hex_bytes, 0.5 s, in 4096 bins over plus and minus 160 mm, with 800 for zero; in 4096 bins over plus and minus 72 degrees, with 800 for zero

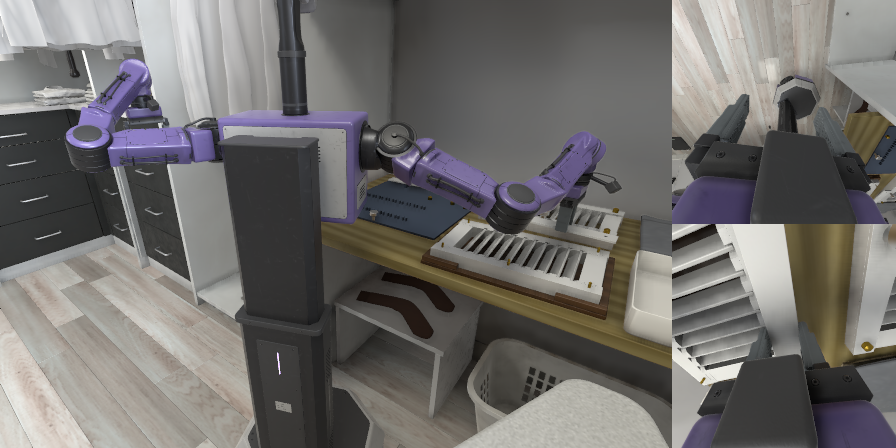R 627 431 948, 0 100 1, 68 -1 73, 40. L -590 238 1178, 0 100 0, 82 0 57, 94. Base. Camera 528, -1 40 92, 100 2 0

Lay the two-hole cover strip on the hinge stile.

81D7838AB7FF8047C1ACE800800800800800800000800800800
